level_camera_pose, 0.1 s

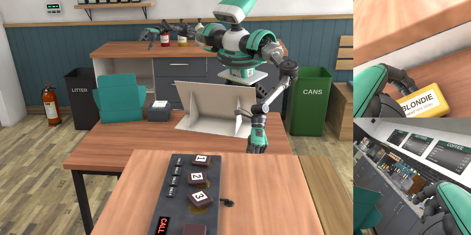R -217 428 1980, -46 72 -52, -49 -70 -53, 55, tips 15 -1 124, 15 94 125, 6 43 74, -10 40 66, -21 39 60. L 288 795 1229, -24 97 0, -2 0 100, 44, tips 15 -15 125, 24 -74 125, 6 -74 125, -10 -40 59, -21 -39 53. Base. Camera 814, -2 43 90, 100 5 0
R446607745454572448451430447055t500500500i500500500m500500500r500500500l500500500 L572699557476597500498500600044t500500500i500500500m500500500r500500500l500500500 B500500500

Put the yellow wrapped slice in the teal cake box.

R446607745454572448451430447054i500499500m500500499r499500500l500501500 L572690558476597500499500600029t501488499i499505499m500506499r500499499l500499498
